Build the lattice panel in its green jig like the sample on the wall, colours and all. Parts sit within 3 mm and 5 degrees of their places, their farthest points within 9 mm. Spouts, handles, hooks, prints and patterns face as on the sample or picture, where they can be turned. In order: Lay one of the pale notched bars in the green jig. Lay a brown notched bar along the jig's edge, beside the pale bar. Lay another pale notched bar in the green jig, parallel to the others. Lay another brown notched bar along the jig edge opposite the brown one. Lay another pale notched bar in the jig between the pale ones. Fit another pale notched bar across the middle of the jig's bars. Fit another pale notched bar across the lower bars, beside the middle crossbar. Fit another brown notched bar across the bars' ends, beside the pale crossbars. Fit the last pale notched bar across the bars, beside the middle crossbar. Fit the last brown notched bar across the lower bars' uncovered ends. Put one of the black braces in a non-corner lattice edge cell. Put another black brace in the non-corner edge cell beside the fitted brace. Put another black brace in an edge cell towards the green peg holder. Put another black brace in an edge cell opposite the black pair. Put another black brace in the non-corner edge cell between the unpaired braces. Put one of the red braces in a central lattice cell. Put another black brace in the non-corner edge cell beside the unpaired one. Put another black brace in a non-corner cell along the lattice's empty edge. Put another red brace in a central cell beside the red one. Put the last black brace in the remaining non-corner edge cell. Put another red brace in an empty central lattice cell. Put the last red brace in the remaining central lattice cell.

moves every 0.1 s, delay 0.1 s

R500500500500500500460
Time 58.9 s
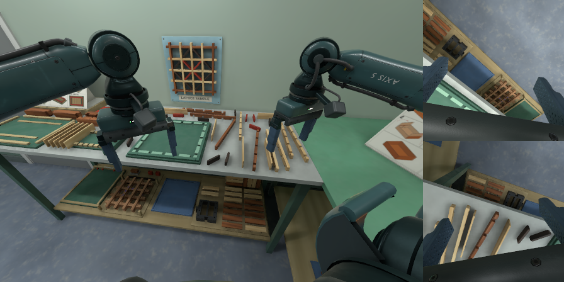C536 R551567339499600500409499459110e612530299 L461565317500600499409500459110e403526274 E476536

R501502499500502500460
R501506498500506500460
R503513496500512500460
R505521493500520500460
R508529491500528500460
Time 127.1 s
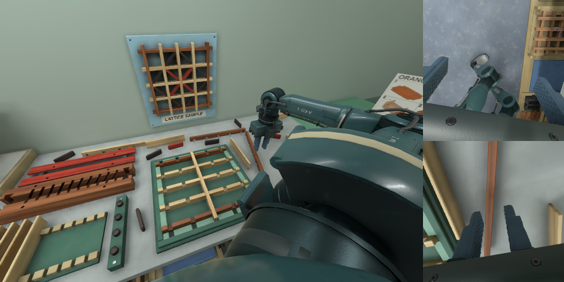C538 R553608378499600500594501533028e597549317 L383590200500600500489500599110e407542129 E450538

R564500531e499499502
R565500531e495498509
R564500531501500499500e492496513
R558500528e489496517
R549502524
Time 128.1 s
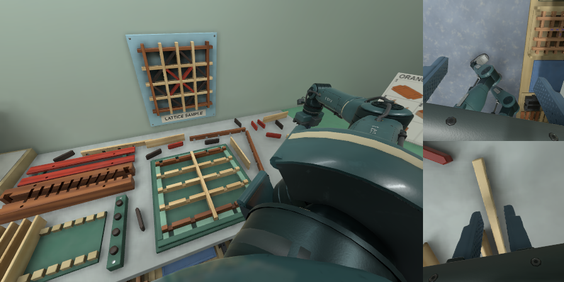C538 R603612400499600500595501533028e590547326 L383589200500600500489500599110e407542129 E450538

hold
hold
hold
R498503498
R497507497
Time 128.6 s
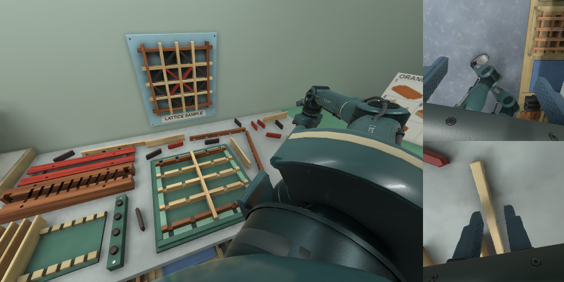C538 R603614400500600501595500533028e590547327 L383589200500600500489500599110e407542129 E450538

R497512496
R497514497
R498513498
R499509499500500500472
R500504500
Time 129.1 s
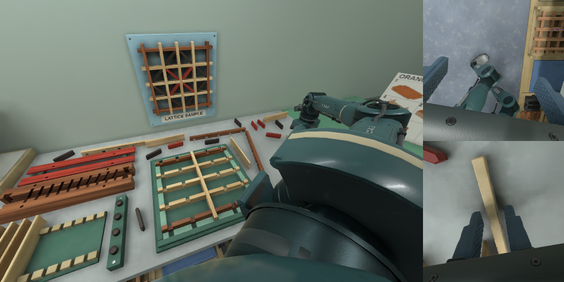C538 R602620399500600501594500533024e590548326 L383589200500600500489500599110e407542129 E450538

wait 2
R500500500
hold
R500499500
R500495500
R500488500
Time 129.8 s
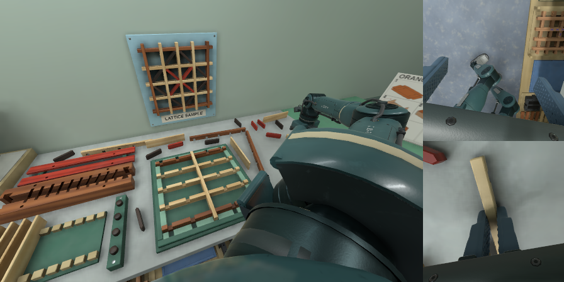C538 R602620399500600501594500533011e590548326 L383589200500600500489500599110e407542129 E450538

R500476500
R499468500e504499495
R492469498e505501494
R483476495
R468486489
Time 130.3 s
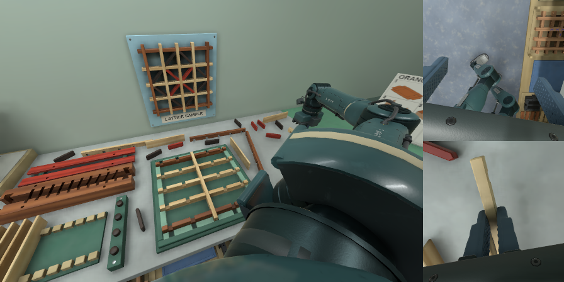C538 R601609398500600501595500533011e592548324 L383590200500600500489500599110e407542129 E450538

R453494484
R440498481
R433500479e503503495
R431500478e499504501
R430500477e496501506
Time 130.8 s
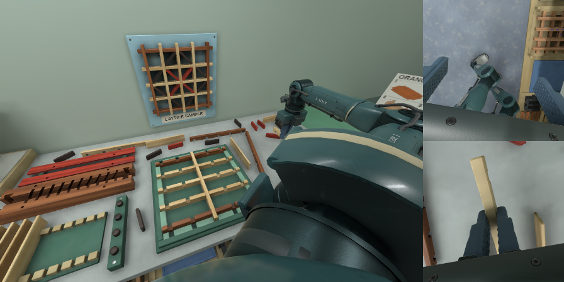C538 R576605391500600501595499533011e596548318 L383590200500600500489500599110e407542129 E450538

R430500477e491497514
R430501477e487495519
R430500478e483494523
R431500478e478492527
R431500478e473491530
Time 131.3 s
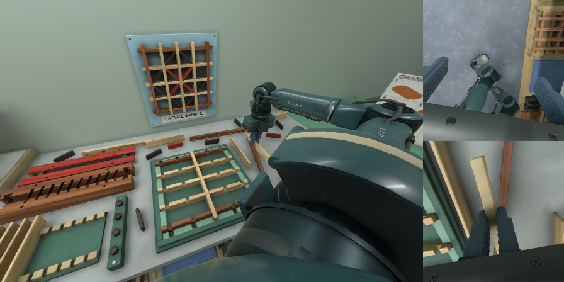C538 R536605379500600501595499533011e589546328 L383590200500600500489500599110e407542129 E450538

R431500478
R432499479
R432499479499500500500
R432500479
R432500479
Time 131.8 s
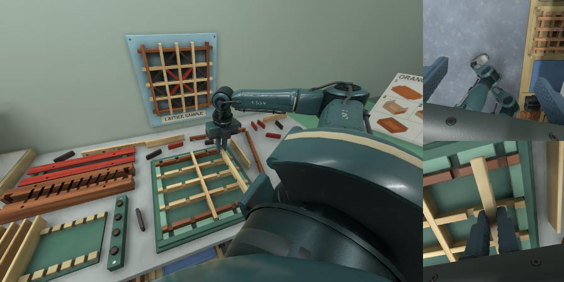C538 R504605369500600500595500533011e573541341 L383590200500600500489500599110e407542129 E450538

R434500480e442490524
R438499481e443489518
R449502484
R462505489
R478508494
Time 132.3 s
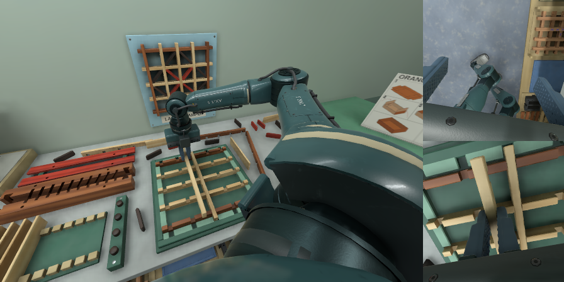C538 R469606358500600500595500533011e542536353 L383590200500600500489500599110e407542129 E450538

R490510497
R498507499
hold
hold
hold
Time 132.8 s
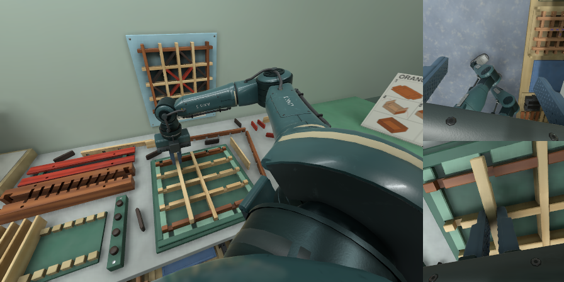C538 R465609357500600500595500533011e539537353 L383590200500600500489500599110e407542129 E450538

R499502500
R498504500
R498507500
R499508500
R501507500
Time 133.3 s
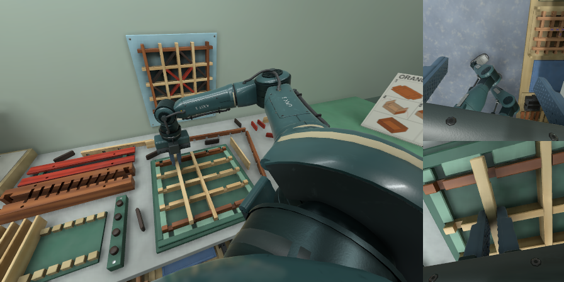C538 R464612357500600500594500533011e538538354 L383590200500600500489500599110e407542129 E450538

R502505500
R502503501
R502503501
R503505501
R503506500
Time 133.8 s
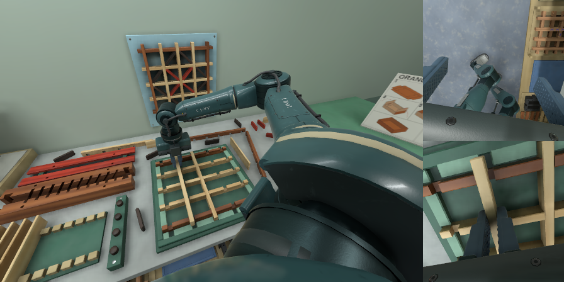C538 R465613357499600500594501533011e538539354 L383590200500600500489500599110e407542129 E450538

R502506500
R501506500
R501506500
hold
hold
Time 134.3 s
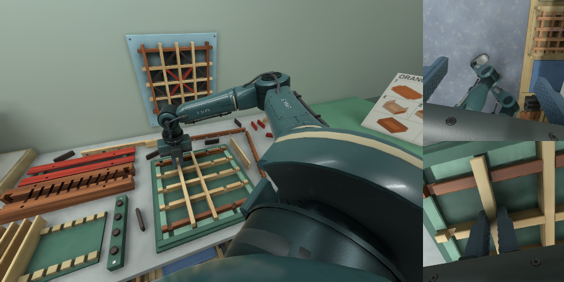C538 R466615357500600499595500533011e538540354 L383590200500600500489500599110e407542129 E450538

hold
R500500500500500500513
R500499500
R500497500
R500495500
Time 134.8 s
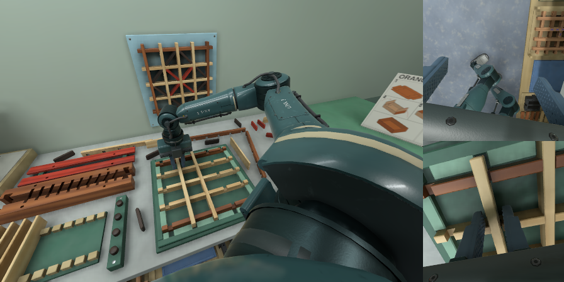C538 R466615357500600499594500533024e538540354 L383590200500600500489500599110e407542129 E450538

R501494497
R503495492
R506497483
R508499477
R510500473
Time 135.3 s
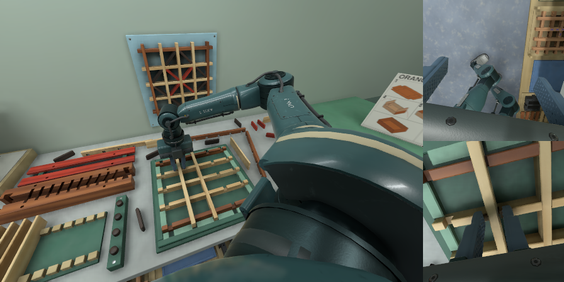C538 R467613352500600499594500533024e540539353 L383590200500600500489500599110e407542129 E450538

R510500474
R507502480
R504505488
R502506494
R501506498499500500476
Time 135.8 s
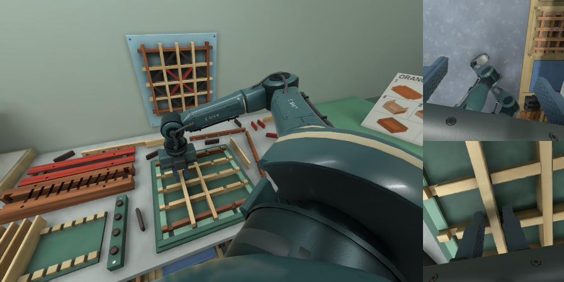C538 R471615342500600499595500533024e543540353 L383590200500600500489500599110e407542129 E450538

hold
R500502500500500500500
hold
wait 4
R500500500500500501500
R499501500500500502500
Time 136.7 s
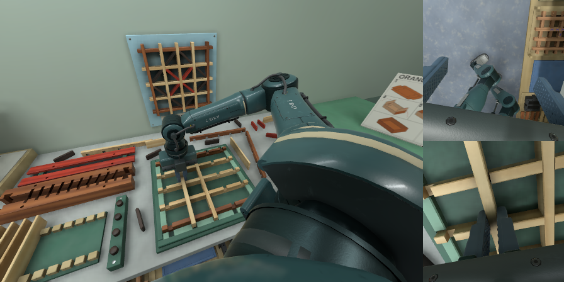C538 R471616342500600499595500533011e543540353 L383590200500600500489500599110e407542129 E450538

R499501500499500503500
R499502500499500504500
R499502500499500504500
R500502500500500504500
hold
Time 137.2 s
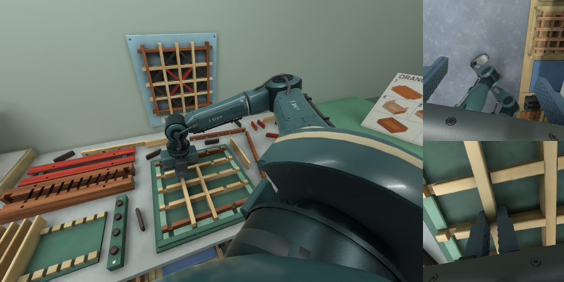C538 R471616342494600497594506533011e546541352 L383590200500600500489500599110e407542129 E450538

R500502500
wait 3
R501501500
R502501501
R504501501
R505501502
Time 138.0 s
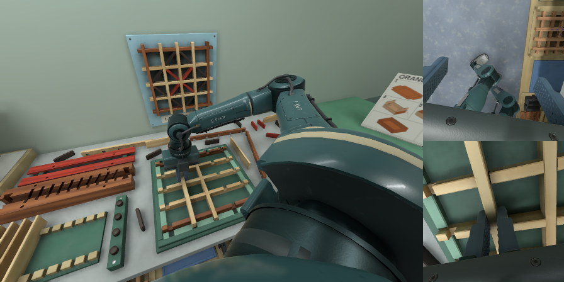C538 R471616342493600497594508532011e547541352 L383590200500600500489500599110e407542129 E450538

R505501502
Re500497499
R504503502
R502504501501500498500
R501507500
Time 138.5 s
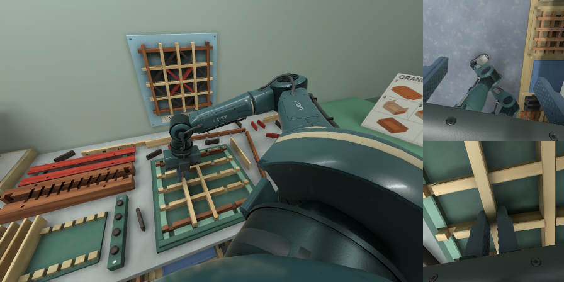C538 R472616343492600497594509533011e549540352 L383590200500600500489500599110e407542129 E450538

R499508500502500496500
R499508500502500496500
R499507500501500495500
R500507500502500497500
R500506500
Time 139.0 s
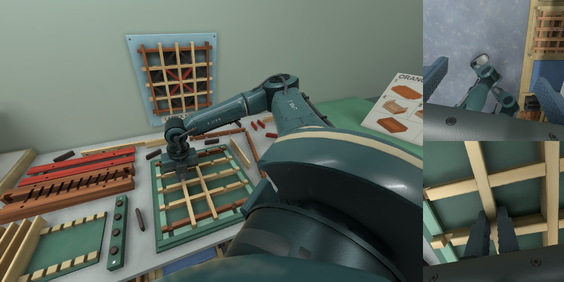C538 R471618343498600499595502533011e544541353 L383590200500600500489500599110e407542129 E450538

hold
R500504500499500499500
hold
hold
R500502500500500500514
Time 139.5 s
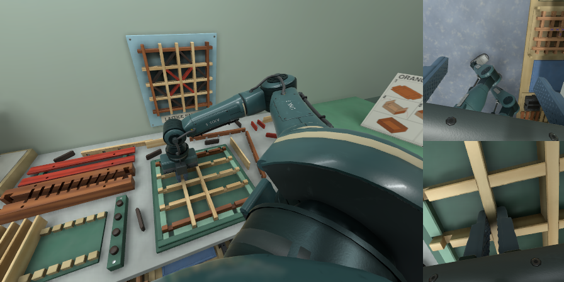C538 R471619343499600501595501533011e543541353 L383590200500600500489500599110e407542129 E450538

R500500500
hold
R500498500
R500494500
R500488501
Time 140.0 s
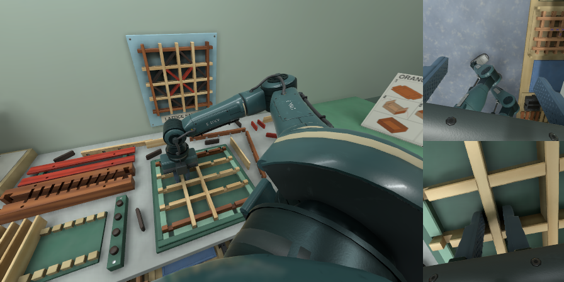C538 R471618343499600501595500533025e543540353 L383590200500600500489500599110e407542129 E450538

R500479502500499500500
R502474506500496500503
R507479518500490500500
R512488532500483499500
R518495548500474499500
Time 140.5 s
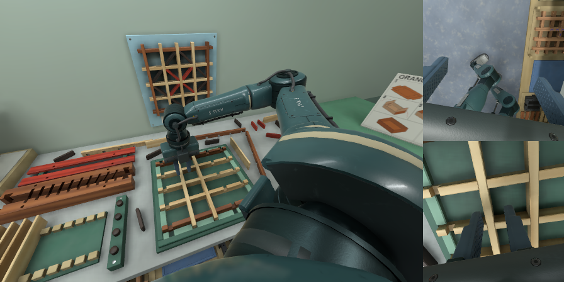C538 R474608350499600501589500545028e548538352 L383590200500600500489500599110e407542129 E450538

R522498559500467500500e518499495
R525501565500463500500
R525500567500462500500
R526501568501461500500
R526500568501461500500
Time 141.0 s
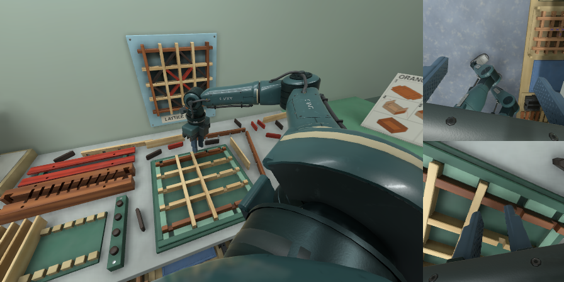C538 R485608379499600500552501586028e554539350 L383590200500600500489500599110e407542129 E450538

R526500568501461499500
R525500567500462499500
R522500560501466500500
R518502552501470500500
R513507537501478499500
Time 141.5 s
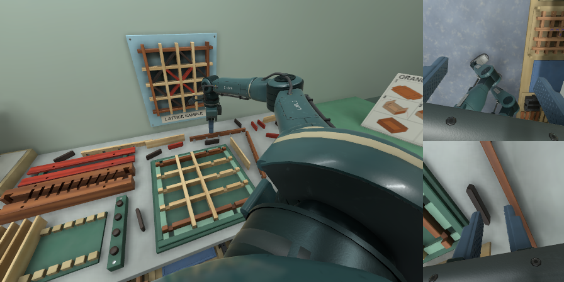C538 R499608411499600499491500600028e546541352 L383590200500600500489500599110e407542129 E450538

R507514524501486499500
R503516512501493500500
R500514504
R499508501
R499503500
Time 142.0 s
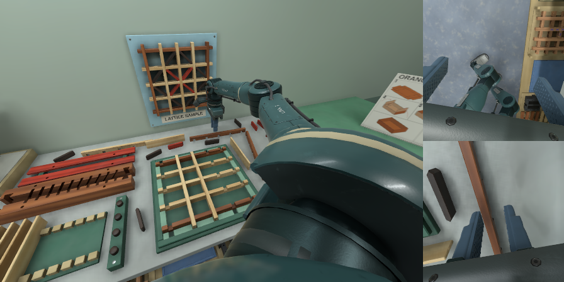C538 R502614420499600500473500596028e535545354 L383590200500600500489500599110e407542129 E450538

hold
hold
R501500497
R502500494
R503502492
R502505493
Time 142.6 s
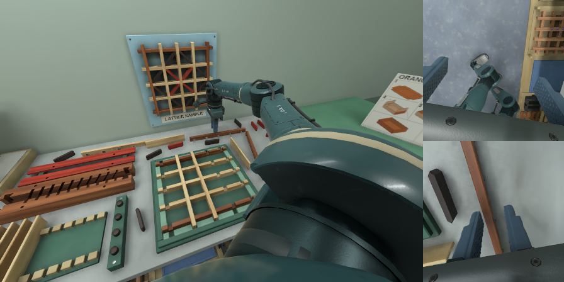C538 R502614419499600500473500596028e537545354 L383590200500600500489500599110e407542129 E450538

R502510496e503499501
R501513498 Le500499500
R500511500
R499508500499500500472
R500505500
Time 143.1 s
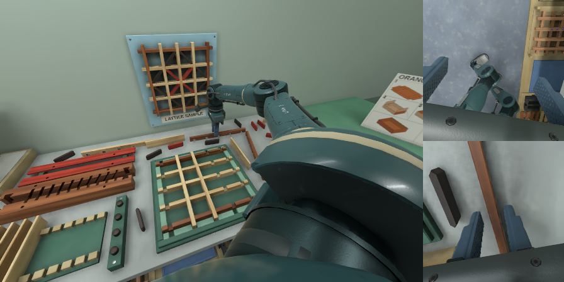C538 R503619417499600500473500596028e539545353 L383590200500600500489500599110e407542129 E450538

hold
hold
R500500500
hold
R500499500
R500495500
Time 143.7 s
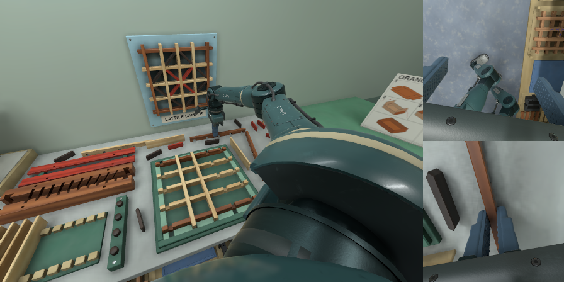C538 R503620417500600499473500596011e538546354 L383590200500600500489500599110e407542129 E450538

R500488500
R500477500
R500469499
R497469494500503500500
R492475486500507500500
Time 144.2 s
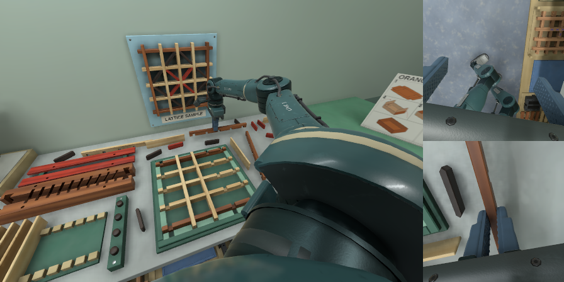C538 R503610417499600500473500596011e540542353 L383590200500600500489500599110e407542129 E450538

R484485473500514500500
R477494461500521500500
R471499449500527500500
R467500442500531500500
R464500438499532500500
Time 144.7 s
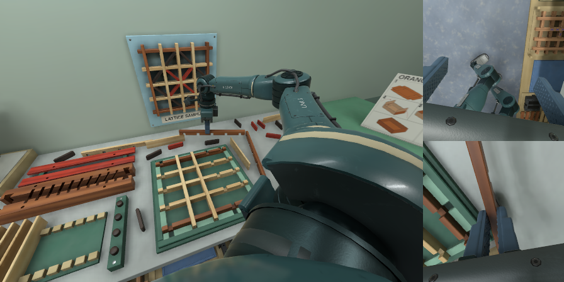C538 R490605396500600501513499599011e550538351 L383590200500600500489500599110e407542129 E450538

R464500438499533500500
R464500438499533500500
R465500439499533500500
R465501439499533500500e478494504
R464501439500533500500e472491504
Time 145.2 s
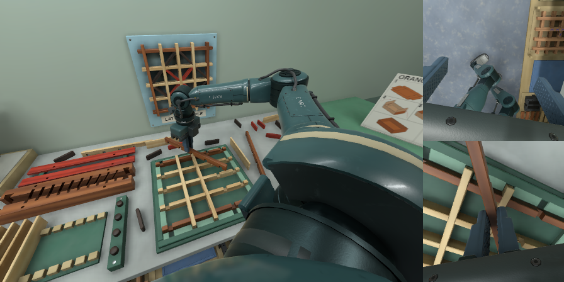C538 R471605364500600500565500576011e545537352 L383590200500600500489500599110e407542129 E450538

R465500441500532500500 Le500500500
R468500445500531500500
R474502455499526500500
R480506466499519500500
R488508480499511501500
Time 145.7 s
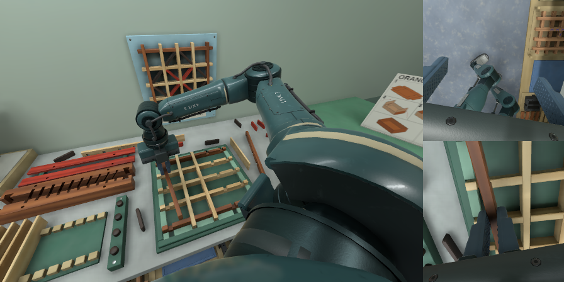C538 R457605340500600500592500540011e531534354 L383590200500600500489500599110e407542129 E450538

R494509490500505501500
R499506497500502500500
hold
hold
hold
R499502501499500502500
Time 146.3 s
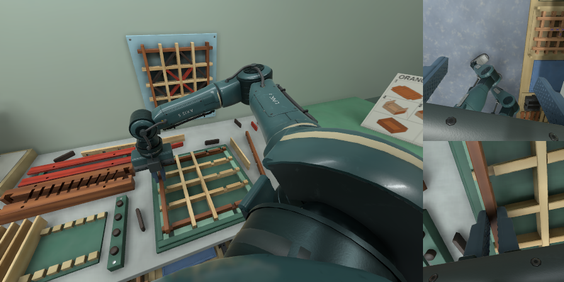C538 R455608336500600500594500533011e526535353 L383590200500600500489500599110e407542129 E450538

R498503501498500504500
R498505501498500505500
R498506501498500505500
R500506501
R502505501
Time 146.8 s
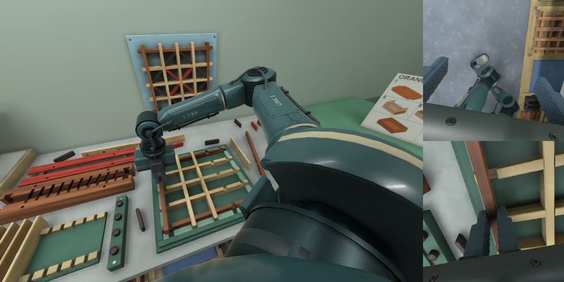C538 R454611337493600497594507532011e529537354 L383590200500600500489500599110e407542129 E450538

R503503500
R503504501
R503505501
R502507501
R501507500
